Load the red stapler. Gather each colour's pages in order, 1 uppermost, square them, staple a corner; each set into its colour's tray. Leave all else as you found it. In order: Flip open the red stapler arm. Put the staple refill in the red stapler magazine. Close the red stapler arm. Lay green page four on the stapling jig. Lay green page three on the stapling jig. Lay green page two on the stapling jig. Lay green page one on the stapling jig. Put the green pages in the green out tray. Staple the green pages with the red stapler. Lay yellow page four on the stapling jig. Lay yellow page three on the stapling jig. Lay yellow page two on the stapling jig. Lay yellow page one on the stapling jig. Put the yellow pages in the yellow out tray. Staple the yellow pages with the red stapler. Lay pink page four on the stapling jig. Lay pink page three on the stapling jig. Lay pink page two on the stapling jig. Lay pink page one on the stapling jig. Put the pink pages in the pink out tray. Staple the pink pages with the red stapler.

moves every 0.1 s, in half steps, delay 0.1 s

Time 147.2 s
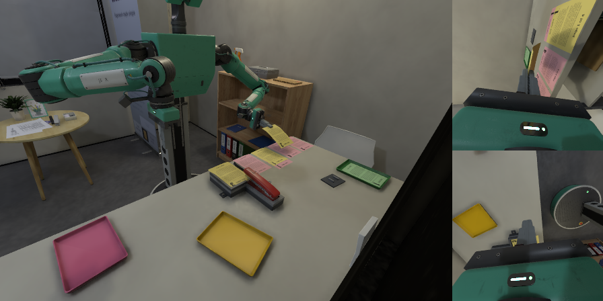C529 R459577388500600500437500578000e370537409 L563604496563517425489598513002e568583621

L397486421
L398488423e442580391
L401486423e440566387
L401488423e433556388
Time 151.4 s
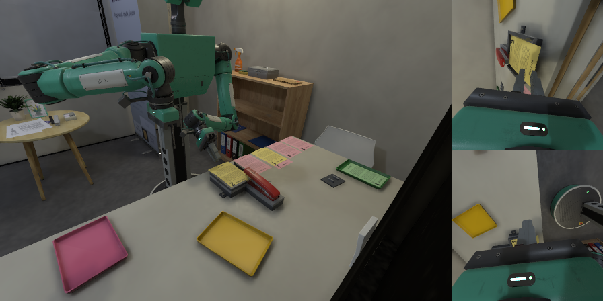C529 R459577388500600500437500578000e370537409 L497614433553555435465584542014e512616545

L558510589500500500540e556512581
L583514588500498500536
L594514587
L592514588500500500500
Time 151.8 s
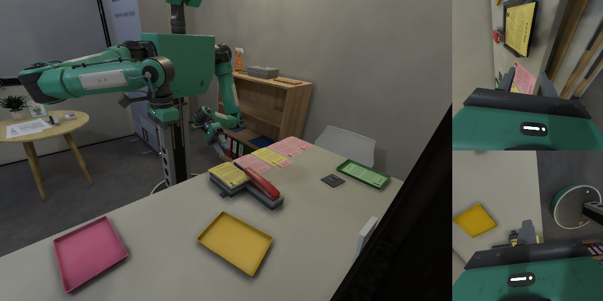C529 R459577388500600500437500578000e370537409 L511617455553554435466584542054e527619569

L593514590
L588514585
L581516573e564464590
L569516555
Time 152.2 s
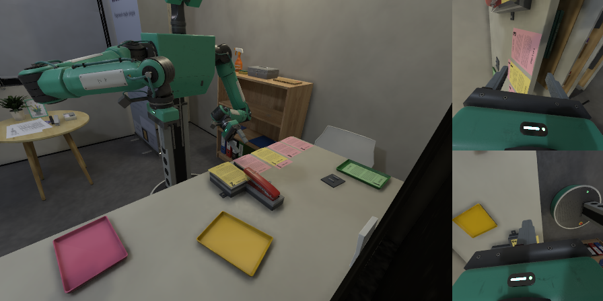C529 R459577388500600500437500578000e370537409 L529620471553554435466584542090e538615588

L553516532
L539518512
L531520501
L528520496
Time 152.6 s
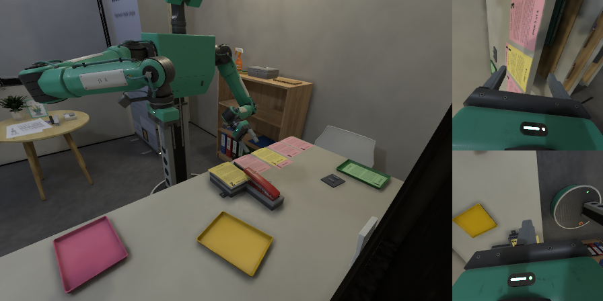C529 R459577388500600500437500578000e370537409 L542624479553554435466584542090e547609600

L528518496
L526516497
L521512500
L513508499
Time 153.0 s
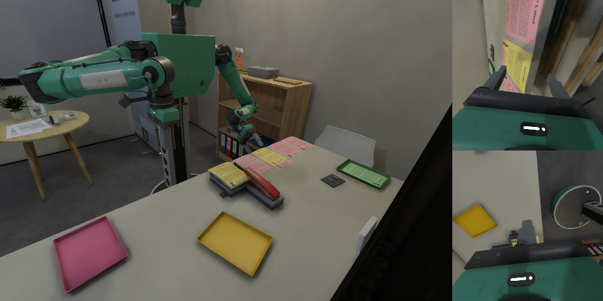C529 R459577388500600500437500578000e370537409 L548628477553554435465584542090e549608601

L505504501
hold
hold
hold
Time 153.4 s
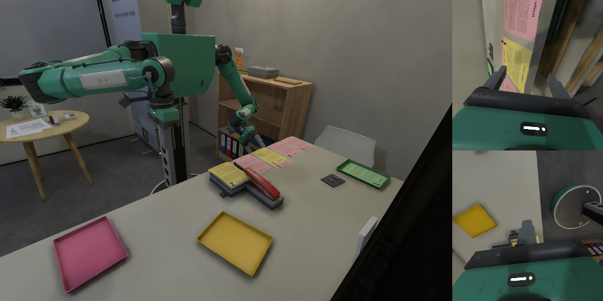C529 R459577388500600500437500578000e370537409 L549630477553554435466584542090e549607601

hold
hold
hold
L498498501
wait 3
L500518500500498500500
L502538499
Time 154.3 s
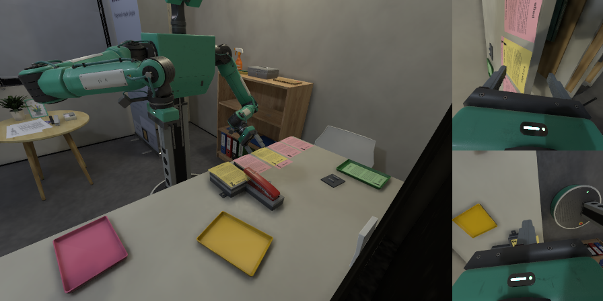C529 R459577388500600500437500578000e370537409 L549630477553554435465584542090e549608601

L502538499500498500500
L499528505
L482514524
L467504540
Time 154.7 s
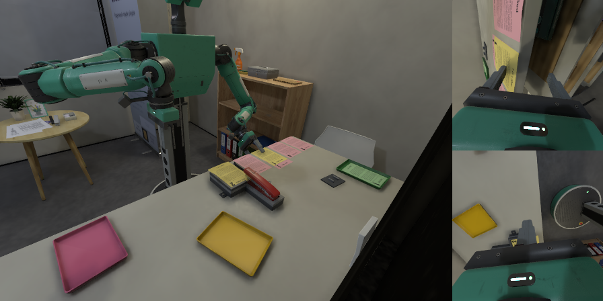C529 R459577388500600500437500578000e370537409 L549637477554554436465584541091e546609603

L475504533
L492502514
L499488505
L501470502499500498500
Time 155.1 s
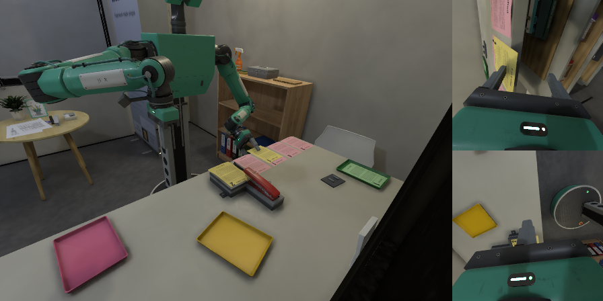C529 R459576388500600500437500578000e370537409 L545637482554554435465584541091e545609606

L502460499485500486500
L503464498470500476460e489502518
L505468497464500470460e483504519
L506474494467500471460e482506513
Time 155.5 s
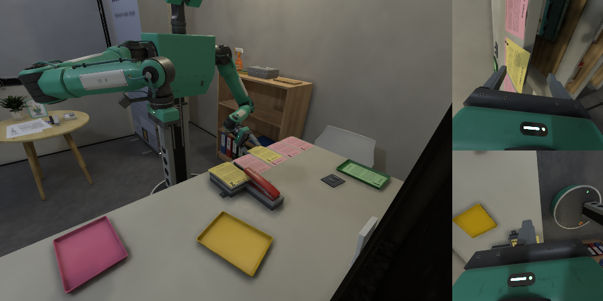C529 R459577388500600500437500578000e370537409 L546629481560536429477593528069e543609609

L502484496478500482460
L500492500489500493460
L501494502495500496500
L499494503496500498500
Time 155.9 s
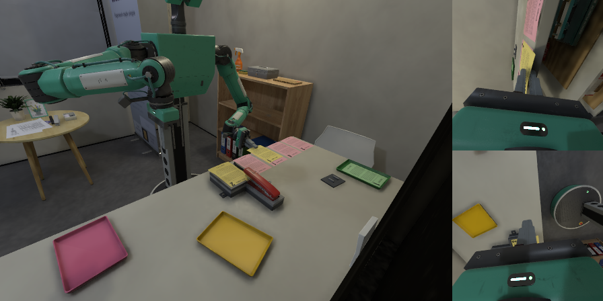C529 R459577388500600500437500578000e370537409 L546627480563519425487598515002e541610610

hold
hold
hold
L501486502
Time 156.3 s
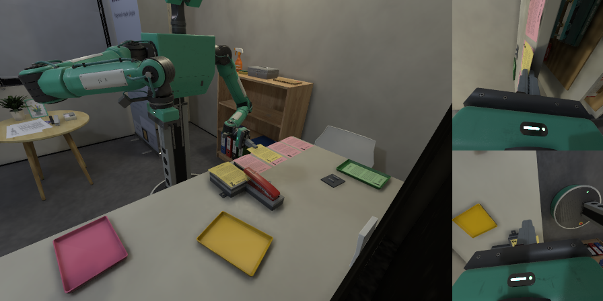C529 R459577388500600500437500578000e370537409 L546626480563518425488598513002e541610610

L499468503
L494442501
L486420496499500498500
L466420480
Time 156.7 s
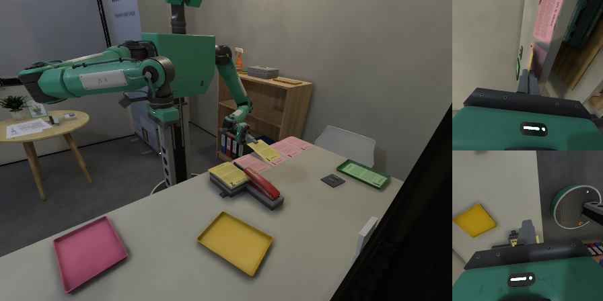C529 R459577388500600500437500578000e370537409 L545617480563518425488598513002e542610610

L444430463e481526435
L421446444500502500500
L407460431
L400472431
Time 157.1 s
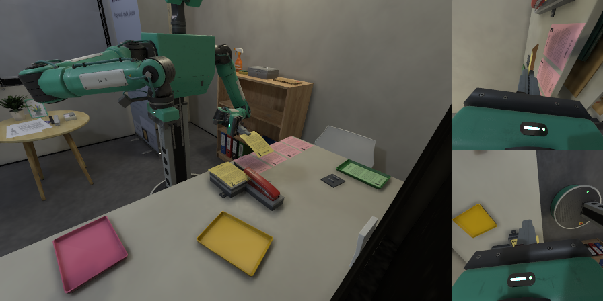C529 R459577388500600500437500578000e370537409 L531603470563518424489598514002e537615597

L396476431e425528398
L393482435e426518404
L395488438
L398498443
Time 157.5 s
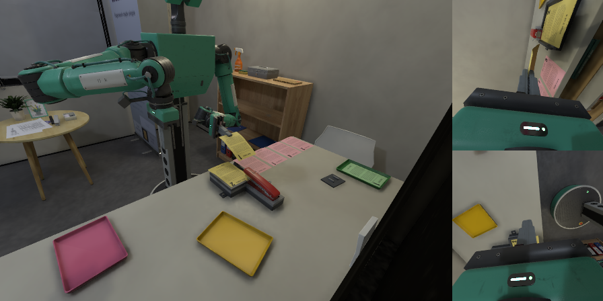C529 R459577388500600500437500578000e370537409 L508599455563517424489598514002e519622574

L406508448500502500500
L429528460
L455548470
L488554475502502503500e495498484
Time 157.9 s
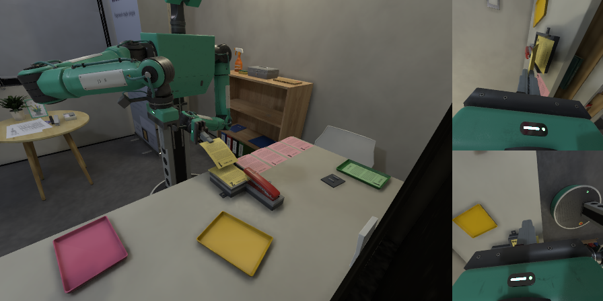C529 R459577388500600500437500578000e370537409 L489603444563517424489598514002e503622561

L509552476507502508500
L526538469514500513500
L534522459518500515500
L538510457522500518500
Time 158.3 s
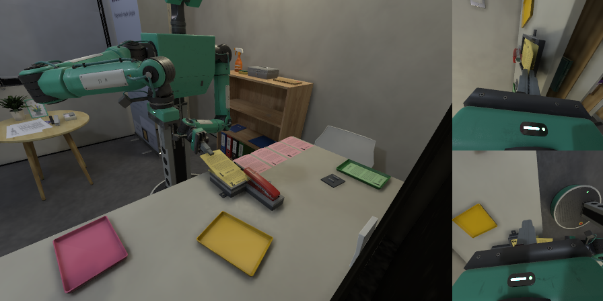C529 R459577388500600500437500578000e370537409 L493614435560529426482596523002e502621556

L539504459523500519500
L534498462523500519500e505482449
L527500471521500516500e519478450
L520498482514500513500e523480459
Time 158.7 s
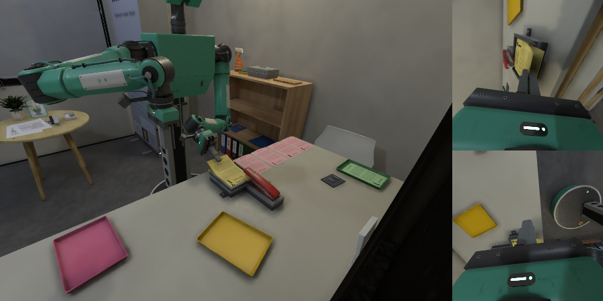C529 R459577388500600500437500578000e370537409 L500615427556547432470588537002e502618548

L511496491509500508500e521486472
L505496497505500504500
L503498501
hold
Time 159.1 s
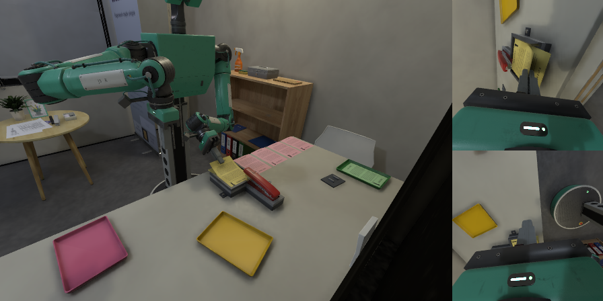C529 R459577388500600500437500578000e370537409 L502614424553554435466584542002e506615542

hold
hold
hold
L502498503
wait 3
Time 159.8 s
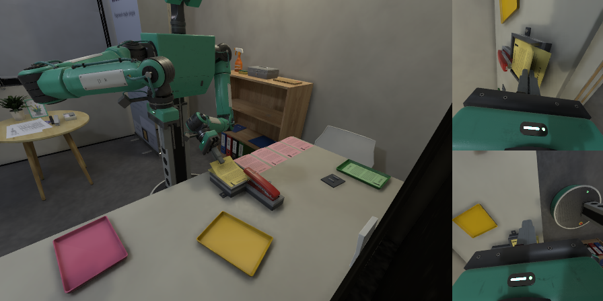C529 R459577388500600500437500578000e370537409 L502614425553554435466584542002e506615542

L501498502500500500512
hold
hold
hold
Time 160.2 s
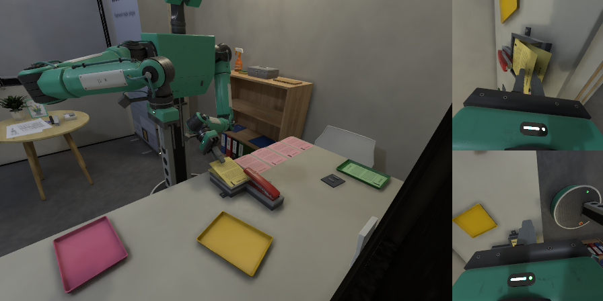C529 R459577388500600500437500578000e370537409 L502614424553554435466584542014e506615542

R512500505 L494498513
R531504510 L479498528
R561510518 L468502541492500493500
R590516524 L463508549475500480500
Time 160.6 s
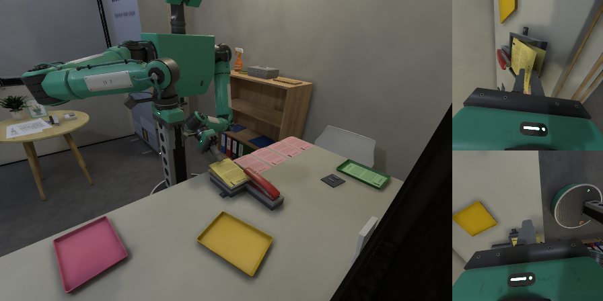C529 R464578389500600500437500578000e373537408 L499614428554553434467585541014e505616544

R612522530 L472516539466500473486
R619524531 L488522516466500473500
R619524531e613512500 L502518496469500474500
R619524531e617508507 L511512487472500475500
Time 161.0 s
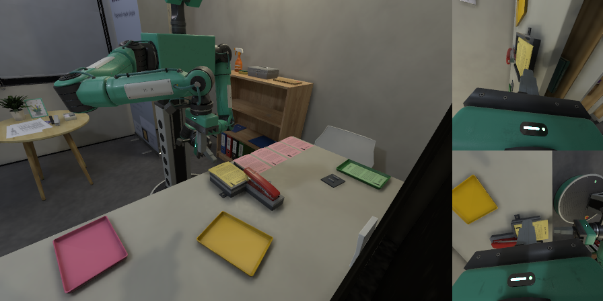C529 R488583395500600500437499578000e395541406 L495618434561525425484597519000e507620554

R617524532e616508514 L516504484477500481500
R611526533 L518500483
R599532535 L513498486
R581538536 L504498495
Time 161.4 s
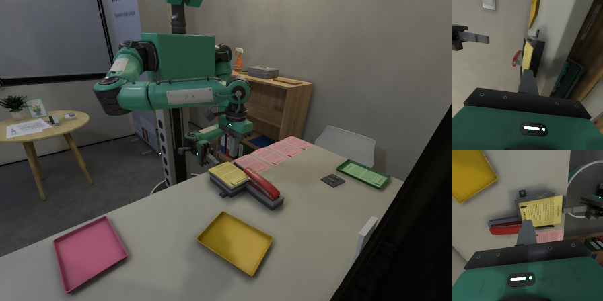C529 R514589401500600501437499578000e420543408 L498620430563508423495600507000e511619553

R560536532 L497498506
R539528524 L490498515
R521516516 L490498515500500500526
R507506508
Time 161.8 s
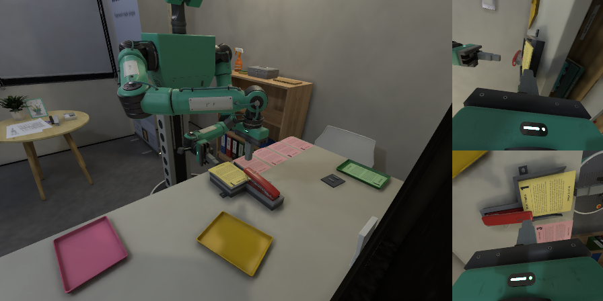C529 R526597407500600500437500578000e433547413 L497620431563509423494600507000e510619553

hold
hold
L504498495499500498500
L514498485496500498500e513492483
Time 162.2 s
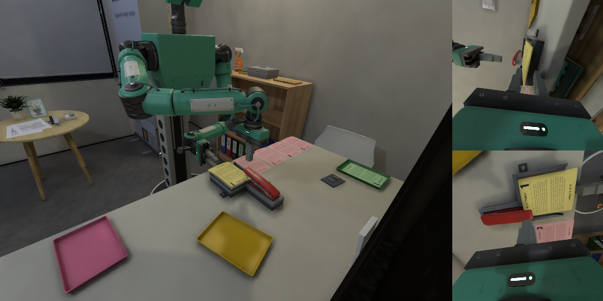C529 R526597407500600500437500578000e434548414 L497620431563509423495600507026e510619554

L519498477496500498500e517490477
L523500475496500498500
L517498481497500499474
R499496503 L508498493
